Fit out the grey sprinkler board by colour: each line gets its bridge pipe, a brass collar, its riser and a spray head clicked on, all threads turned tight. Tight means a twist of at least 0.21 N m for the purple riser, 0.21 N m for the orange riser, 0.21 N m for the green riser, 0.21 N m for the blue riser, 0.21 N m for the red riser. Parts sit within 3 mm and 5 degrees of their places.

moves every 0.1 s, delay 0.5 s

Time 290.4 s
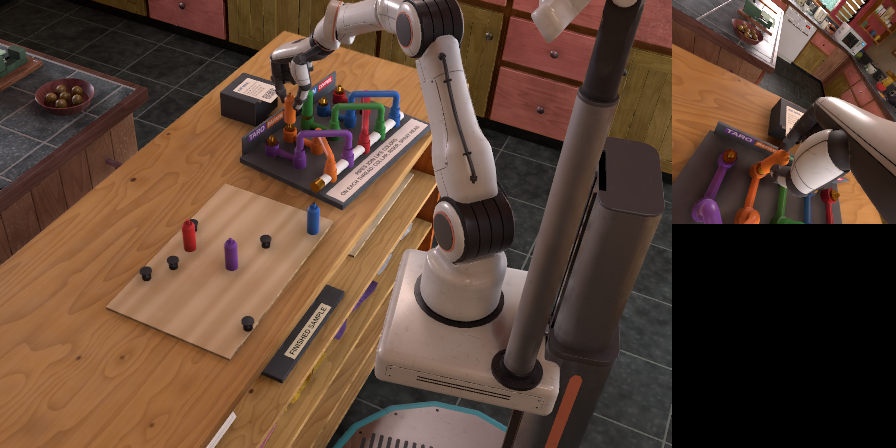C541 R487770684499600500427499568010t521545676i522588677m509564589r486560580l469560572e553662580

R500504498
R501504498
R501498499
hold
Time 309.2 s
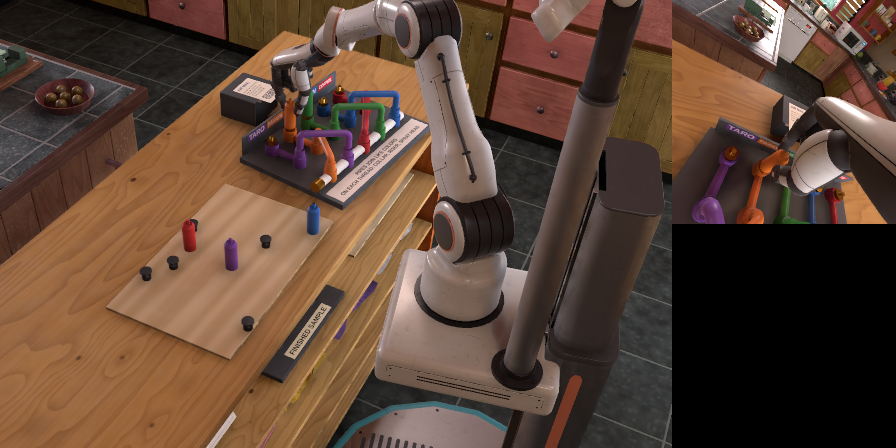C541 R487774684499600500426499568010t520545676i522589678m509563599r486558588l469558579e553663581

Rt484509500i515492500
Rt490509500i509492500
Rt499509500i502492499
Rt506509499i496491498
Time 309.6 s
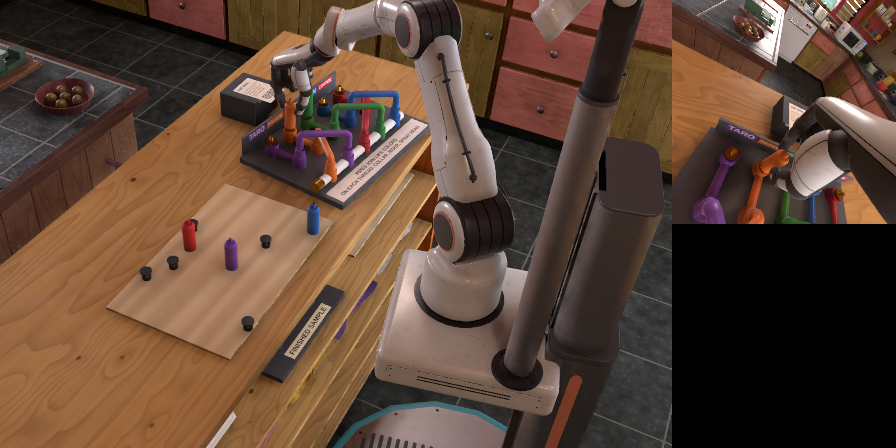C541 R487774684499600500427499568016t518541676i526592677m509563599r486558588l469558579e553663581

Rt507509499i494490498
Rt507504500i495493499
Rt508504500i496494498
Rt509503499i495495497
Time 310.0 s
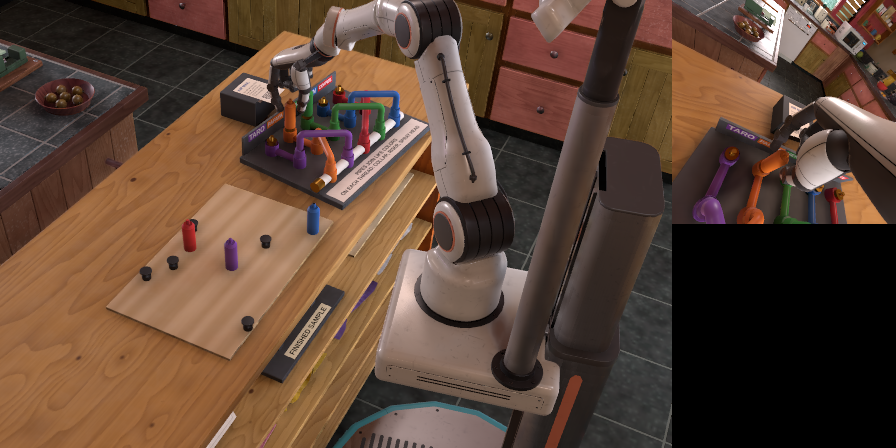C541 R487774684499600500426499568003t502549676i541584678m509563599r486558588l469558579e553663581

Rt510503498i493495497
Rt511504498i492495497
Rt512505498i492494497
Rt512506498i493493497
